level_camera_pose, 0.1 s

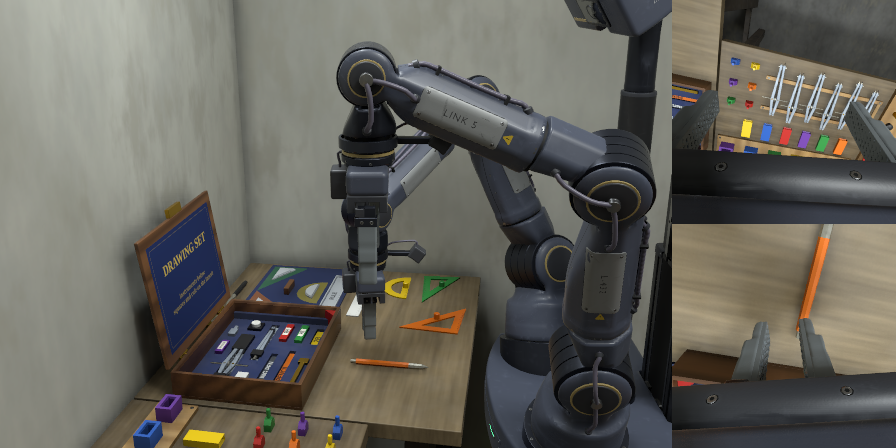R 43 632 1247, 0 100 1, 6 1 -100, 25. L 33 351 890, 0 100 0, -8 0 -100, 110. Base. Camera 695, -1 33 94, 100 3 0
R511658562500600501506501400025 L508588473500600500492500400110 B500500500

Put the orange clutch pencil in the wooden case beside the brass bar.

R517659557500600500486500401025
